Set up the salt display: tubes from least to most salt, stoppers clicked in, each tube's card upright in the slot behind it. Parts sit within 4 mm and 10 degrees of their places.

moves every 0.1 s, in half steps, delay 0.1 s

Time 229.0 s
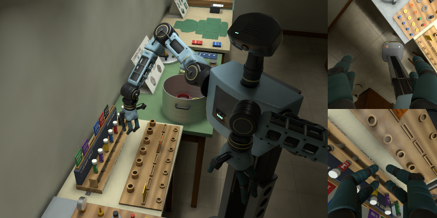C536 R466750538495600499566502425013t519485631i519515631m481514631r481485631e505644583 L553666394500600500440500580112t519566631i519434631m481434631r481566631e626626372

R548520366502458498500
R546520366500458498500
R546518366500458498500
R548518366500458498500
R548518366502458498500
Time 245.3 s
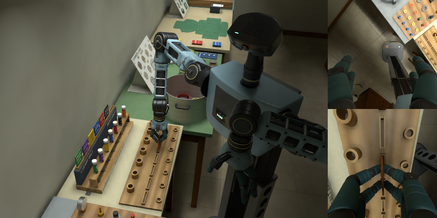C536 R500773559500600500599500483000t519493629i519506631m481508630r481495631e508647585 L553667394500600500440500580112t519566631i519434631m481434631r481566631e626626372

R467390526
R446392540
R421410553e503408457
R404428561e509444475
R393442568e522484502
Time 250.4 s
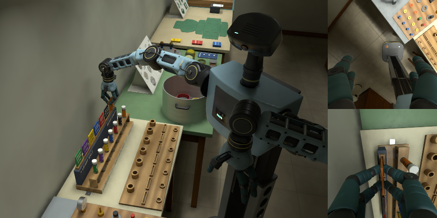C536 R430750606501600499597499477000t519493629i519506631m481508630r481495631e495666576 L553666394500600500440500580112t519566631i519434631m481434631r481566631e626626372

R502502500t500525483i500458461m500459463r500541461
R502510500t500521488i500463470m500464472r500536470
R502512500500502500500t500515493i500470479m500471481r500530479
Rt500511495i500475484m500476485r500525484
Rt500506497i500487493m500487493r500513493
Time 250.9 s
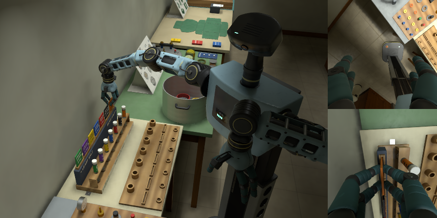C536 R430751606501600499597499477000t519492630i519506631m481508630r481494631e494667575 L553666394500600500440500580112t519566631i519434631m481434631r481566631e626626372

Rt500501499i500499500m500499500r500501500
Rt500499500i500502500m500502500r500498500
Rt500499500i500502500m500502500
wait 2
Rt500500499
hold
Ri500500499
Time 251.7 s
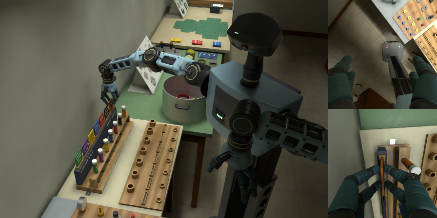C536 R430752606501600499597499477003t519490629i519509631m481511631r481492631e494668575 L553666394500600500440500580112t519566631i519434631m481434631r481566631e626626372

hold
Rt500493501i500508500m500506500r500491500
Rt500492501i500509500m500507500
R504496500t500494501r500492500
Ri500504500
R504484500t500489501i500512500m500512500r500488500
R504466500t500484500i500516500m500516500r500484500
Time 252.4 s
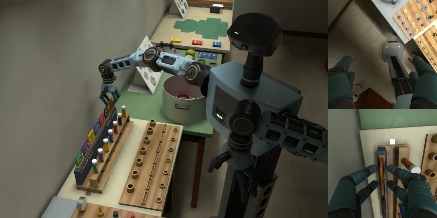C536 R430751606501600499597499477019t519482630i519518631m481518631r481483631e494667575 L553666394500600500440500580112t519566631i519434631m481434631r481566631e626626372

R512438495t500486500
R527412489500502500500t500493500i500508500m500508500
R554404476500506500500e561384544
R582412463500512500500
R607428452500516500500
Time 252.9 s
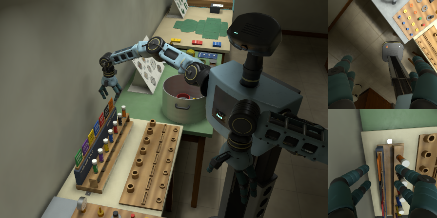C536 R433739604501600500597499476049t519467631i519532631m481532631r481468631e500654581 L553666394500600500440500580112t519566631i519434631m481434631r481566631e626626372

R621438449498518500500
R623442444498518498500
R623442444498518498500
R619452447498518498500
R617468447498518498500
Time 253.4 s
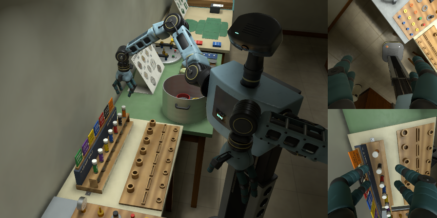C536 R458724593499600501593501463049t519467631i519532631m481533631r481467631e523624582 L553666394500600500440500580112t519566631i519434631m481434631r481566631e625626373

R598494457498516498500
R565524471
R533536486
R512530497
hold
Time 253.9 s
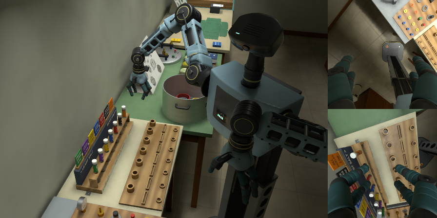C536 R474725586500600500590500455049t519467631i519532631m481533631r481467631e528618580 L554667393500600500440500580112t519566631i519434631m481434631r481566631e626626373

hold
hold
hold
hold
hold
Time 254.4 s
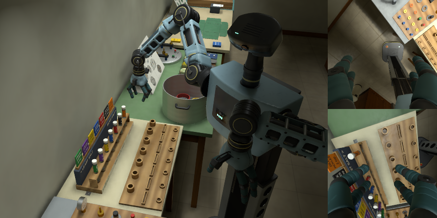C536 R474727586500600500590500455049t519467631i519532631m481533631r481467631e528618580 L553666394500600500440500580112t519566631i519434631m481434631r481566631e626626373

hold
hold
hold
hold
hold
